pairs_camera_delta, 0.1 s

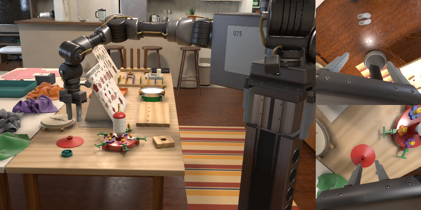R -360 55 1366, -1 95 31, 91 13 -39, 38. L 234 37 635, -2 95 31, -69 -23 69, 110. Base. Camera 597, 2 -95 -31

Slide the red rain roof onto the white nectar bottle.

R: position x=-26 y=+39 z=+17 rotation rx=-0.2 ry=-3.2 rz=-0.4 | L: position x=+0 y=+1 z=+0
